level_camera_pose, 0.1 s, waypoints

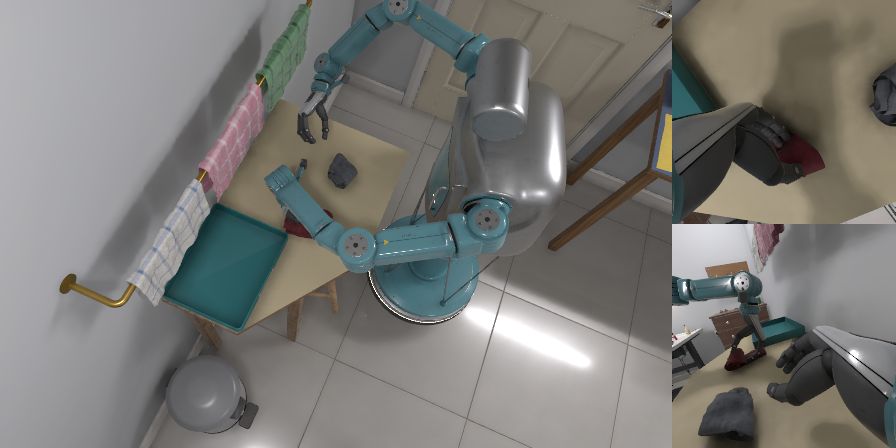R 72 1322 863, 32 55 -77, -87 -15 -47, 27, tips 15 26 124, 21 67 125, 4 68 125. L 61 1374 620, 77 61 -18, 59 -80 -13, 40, tips 15 -19 124, 21 -74 125, 4 -73 124. Base. Camera 2213, 9 91 40, 100 -10 0
R518830466532555423413485453027t500500500i500500500m500500500 L515843405577561482559420487040t500500500i500500500m500500500 B500500500

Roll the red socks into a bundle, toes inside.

R518831466532555423413485453027t500499500 L512844406556582485579442479042i500500501m500495501
